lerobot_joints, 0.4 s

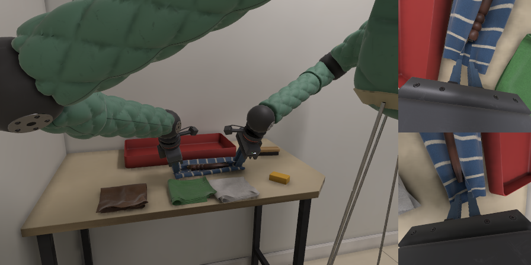R joints 60 31 -107 117 22 -84 37, 581 -32 31, 49 -8 -87, 77 -43 47, 16. L joints 50 51 -85 107 49 -44 -51, 693 171 30, 33 -37 -87, -82 34 -46, 15. Torso joints 865. Base. Camera -55 697 417, 73 -62 -28, -65 -76 0
{"right_j1.pos": 59.8, "right_j2.pos": 31.4, "right_j3.pos": -106.7, "right_j4.pos": 116.8, "right_j5.pos": 21.7, "right_j6.pos": -84.2, "right_j7.pos": 36.8, "right_grip.pos": 14, "left_j1.pos": 49.9, "left_j2.pos": 51.2, "left_j3.pos": -85.0, "left_j4.pos": 107.4, "left_j5.pos": 48.6, "left_j6.pos": -43.8, "left_j7.pos": -50.9, "left_grip.pos": 14, "t1.pos": 865.1, "forward.pos": 0.0, "left.pos": 0.0, "turn_left.pos": 0.0}

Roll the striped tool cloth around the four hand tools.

{"right_j1.pos": 60.2, "right_j2.pos": 33.0, "right_j3.pos": -105.1, "right_j4.pos": 118.2, "right_j5.pos": 26.1, "right_j6.pos": -81.6, "right_j7.pos": 35.3, "right_grip.pos": 14, "left_j1.pos": 52.5, "left_j2.pos": 51.2, "left_j3.pos": -85.9, "left_j4.pos": 107.6, "left_j5.pos": 53.9, "left_j6.pos": -48.4, "left_j7.pos": -53.0, "left_grip.pos": 14, "t1.pos": 865.2, "forward.pos": 0.0, "left.pos": 0.0, "turn_left.pos": 0.0}
